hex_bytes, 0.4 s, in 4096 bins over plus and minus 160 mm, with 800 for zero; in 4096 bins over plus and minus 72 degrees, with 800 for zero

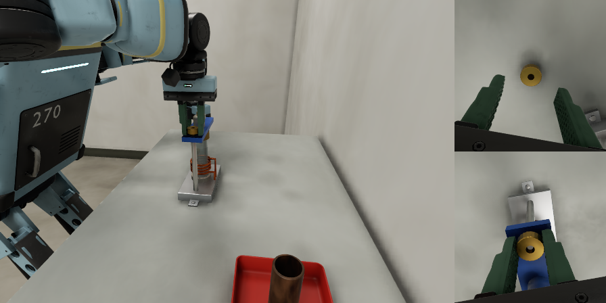R -79 208 575, 0 100 1, -100 0 7, 27. L -109 335 848, 0 100 1, 75 1 -66, 55. Base. Camera 1251, 0 42 91, 100 -1 0

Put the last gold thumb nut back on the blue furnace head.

800800800800800805A85800800800800800800802800800800
